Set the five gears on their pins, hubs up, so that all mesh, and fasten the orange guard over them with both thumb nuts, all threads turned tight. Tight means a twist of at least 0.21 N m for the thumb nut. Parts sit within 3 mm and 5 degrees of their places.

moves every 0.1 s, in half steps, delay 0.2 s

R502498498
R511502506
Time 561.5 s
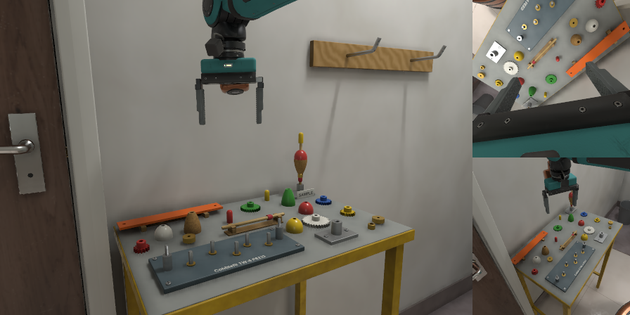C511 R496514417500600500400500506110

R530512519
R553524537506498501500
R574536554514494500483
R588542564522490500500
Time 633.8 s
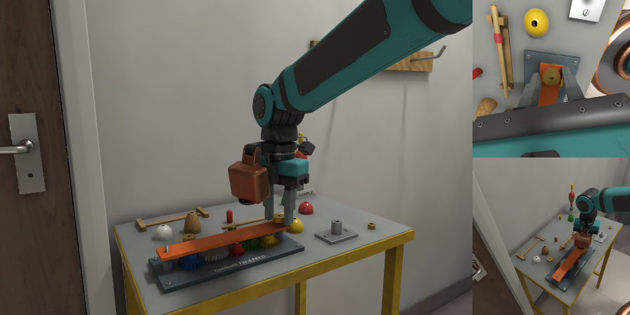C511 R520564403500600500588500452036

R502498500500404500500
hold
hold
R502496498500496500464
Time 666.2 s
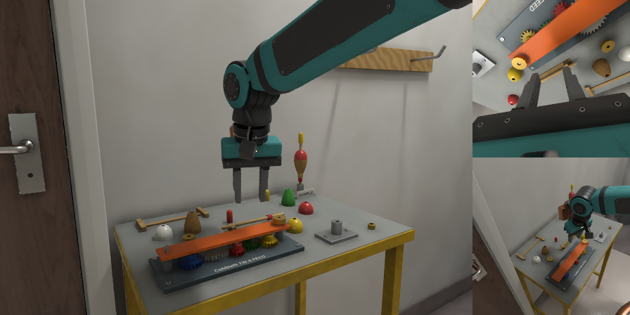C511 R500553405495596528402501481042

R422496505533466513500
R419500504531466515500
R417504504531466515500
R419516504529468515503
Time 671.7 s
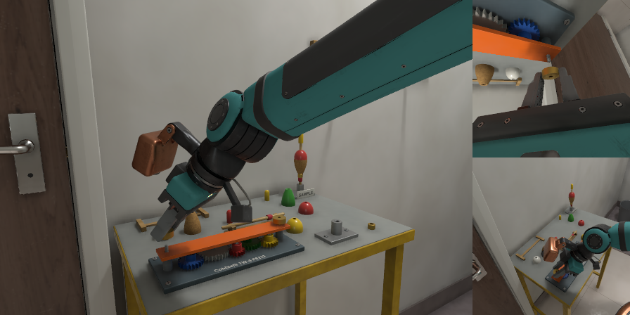C511 R467558376441577523463500407027

hold
hold
R502506500500500498500
R502512500
R500514500
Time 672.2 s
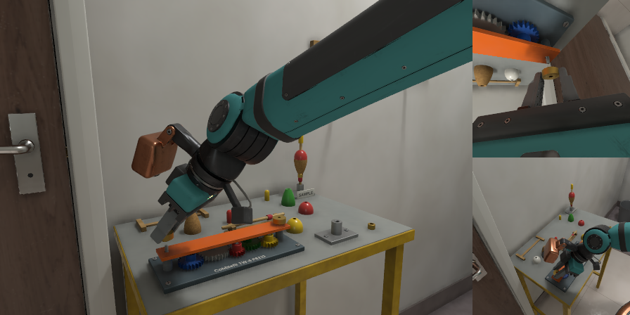C511 R467558375441577523464500407027

R500510498
R500506498
R501504496
R504502497
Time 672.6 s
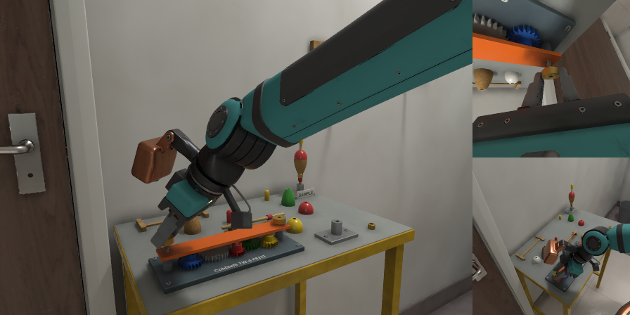C511 R467560376441578523464500407027

hold
R502500500
R500502500
R500506498
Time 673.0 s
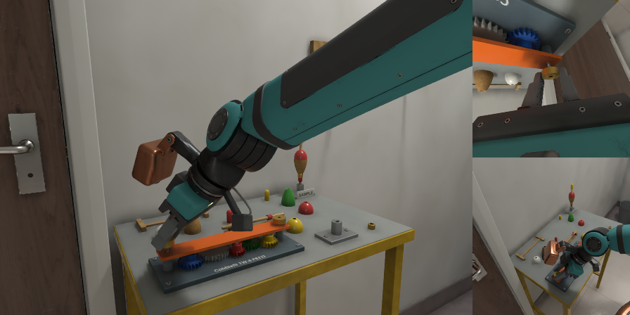C511 R467561375441578523464500407027

R500508498
R502506498
hold
hold
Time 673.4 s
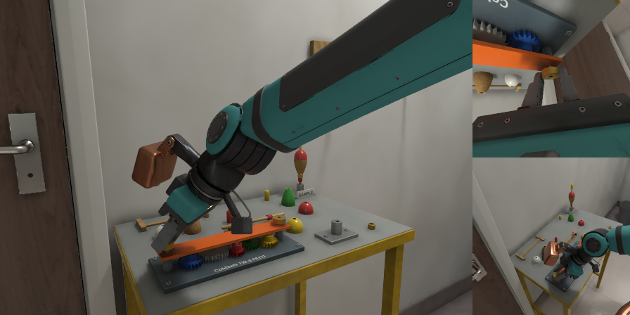C511 R467562376441577523464500407027

R502502498500500498510
R502500498500500498509
hold
hold
R500496498500500498500
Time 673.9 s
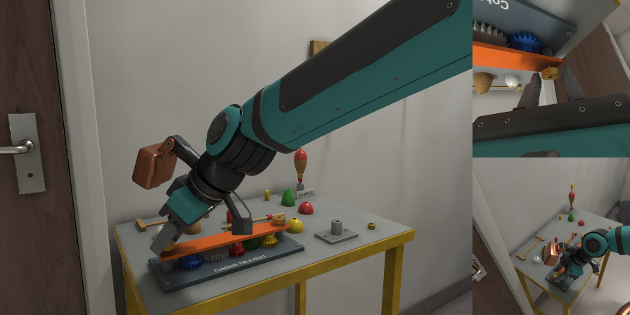C511 R467562376442578523464500407036

R502498498494500487500
R501500496489500473500
R504500497485500462500
R504500497485500458500
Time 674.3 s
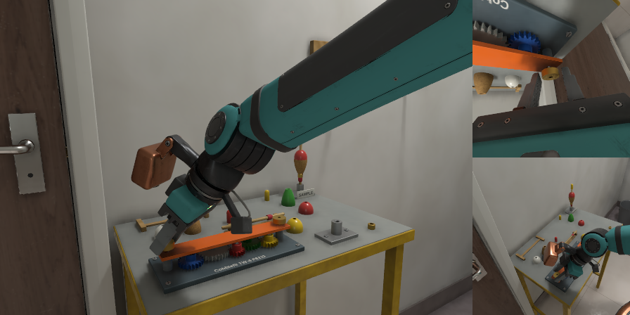C511 R467562375445581521464500407036

R506500499484500456500
R506500497484500456500
R506500497484500456500
R506500497484502456500
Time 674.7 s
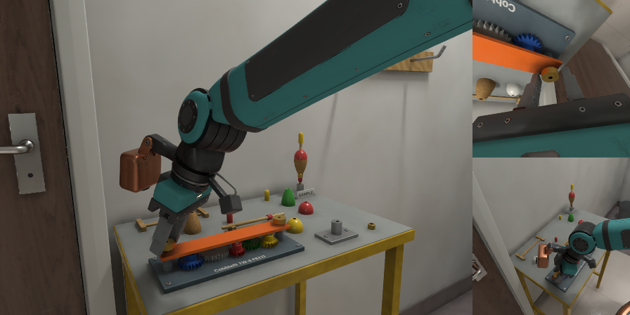C511 R467563375466593513464500407036

R506502497482502456500
R506500497483502458500
R506500497489500469500
R504498497
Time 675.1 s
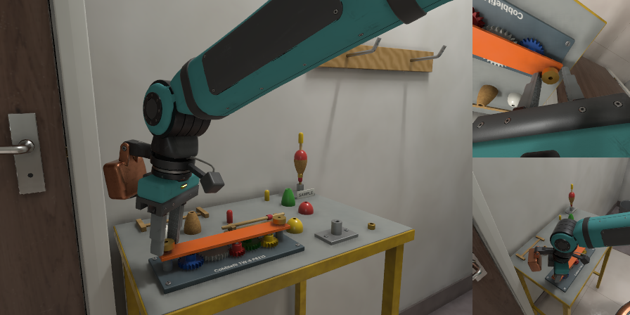C511 R468564375493600503463500407036

hold
R502496498500500500464
hold
hold
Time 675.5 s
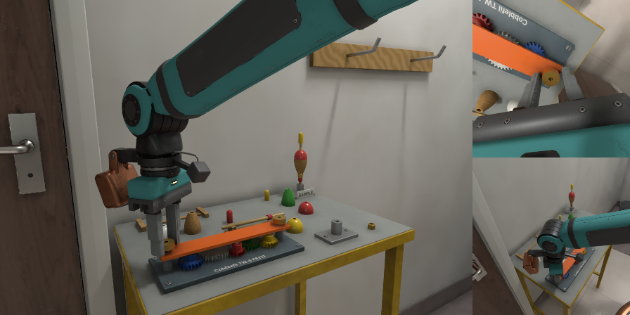C511 R469564375501600501463501407035

hold
R502498498500508500500
R502498498500544502500
R500498498500588502500
R500498498500620502500
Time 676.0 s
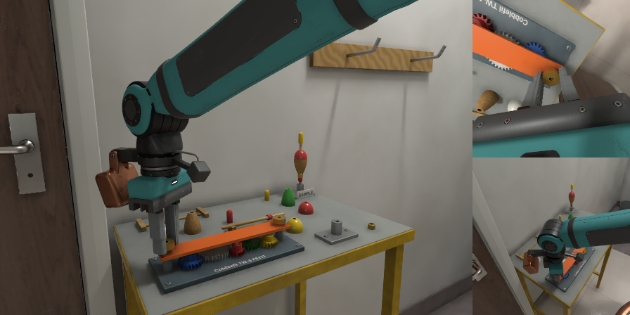C511 R469564375501600501461501408027

R500498498500634502500
R500498498500638502500
R500498498500640502500
R502498498500640502500
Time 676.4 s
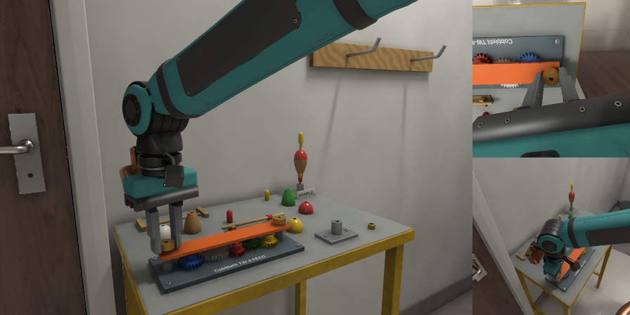C511 R469564375501600500408501461027

R502498498502640502500
R502500498502640502500
R502500498502640500500
R502500498500640500500
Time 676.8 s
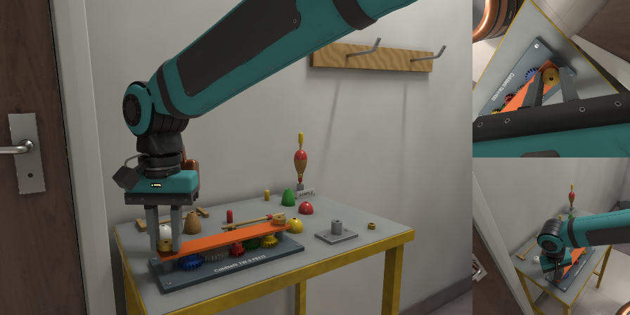C511 R469564375500600500405500531027

R502500498500640500500
R502500498500638502500
R502500498500638502500
R502500498502638500500
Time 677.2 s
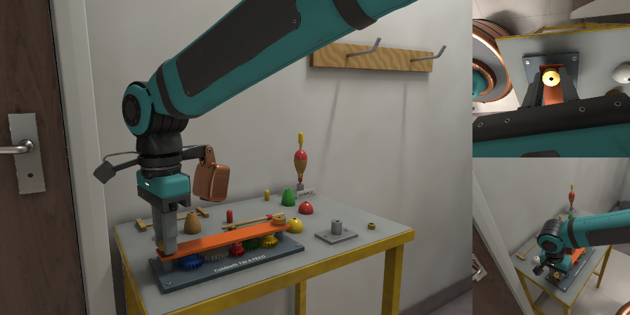C511 R468564375501600500457500590027

R502500498500632500500
R502500498500594500500
R502500498500552500500
hold
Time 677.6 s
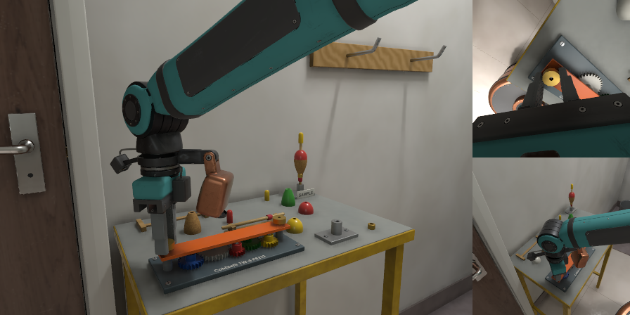C511 R468564375500600500539500592027

hold
hold
hold
R502500498500498500510
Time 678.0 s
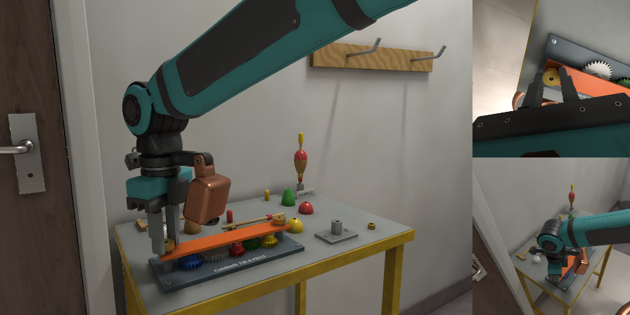C511 R468564375500600500547500588027

R502500498500498500509
hold
hold
R502496498500476500500
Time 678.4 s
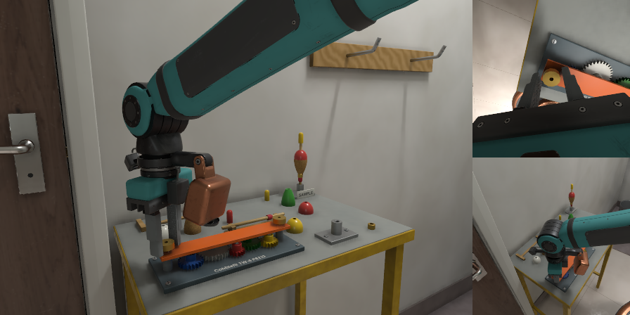C511 R468564375501600500546500589036

R502496498500432500500
R502496498500392500500
R502498498500368500500
R502498498500362500500
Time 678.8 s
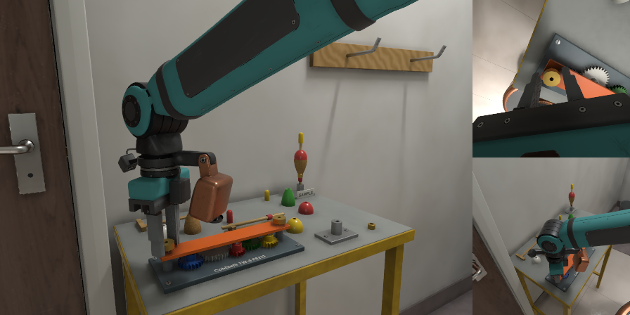C511 R468564375501600500517500599036

R502498498500360500500
R502496498500360500500
R502496498500358500500
R502496498500358502500
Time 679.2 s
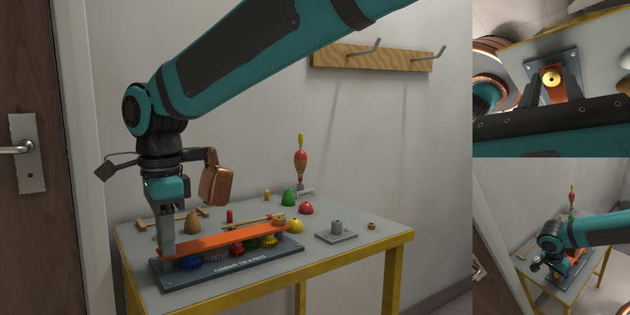C511 R468564375501600500441500580036

R502498498500358502500
R502498500500360500500
R502498500500360500500
R502496498500360500500
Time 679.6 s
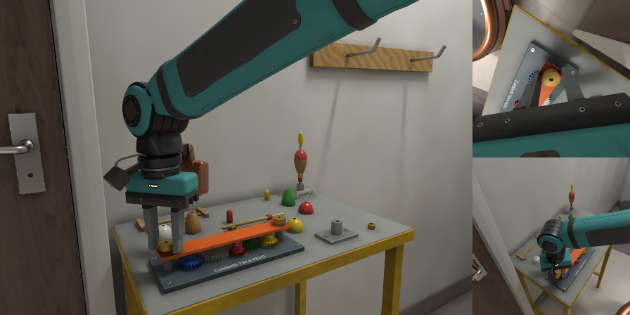C511 R468564375500600500401500511036

R502496498500358500500
R502496498500358500500
R502498498500358500500
R502498500500360500500
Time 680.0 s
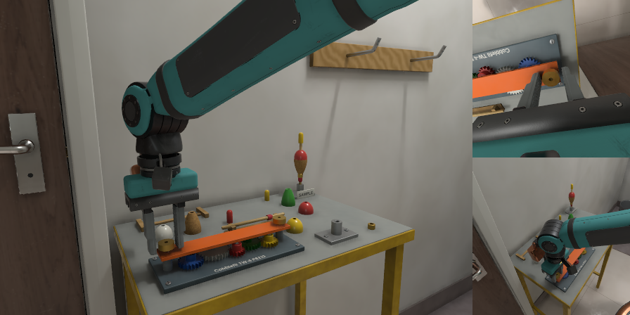C511 R468564375501600500432501427036

R502498498498360500500
R502496500498360500500
R502496498498360500500
R502496498500358500500
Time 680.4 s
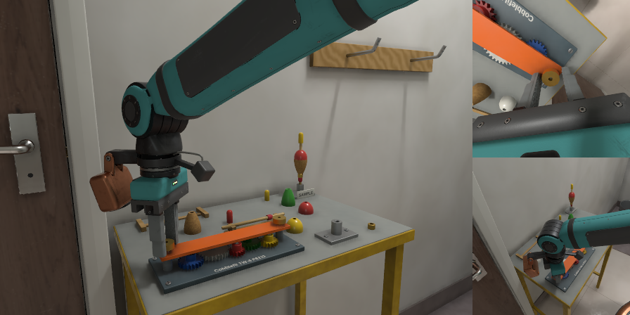C511 R468564375501600500497500400036

R502496498500358500500
R502498498500358500500
R502498500500360500500
R502498500500360500500
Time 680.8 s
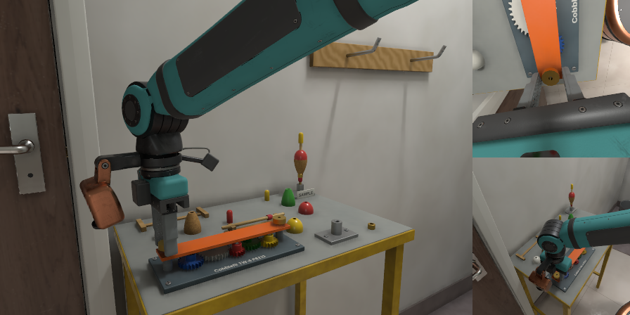C511 R468564375500600501571500430036

R502496500500360498500
R502496498500360498500
R502498498500358498500
R502498498500384500500
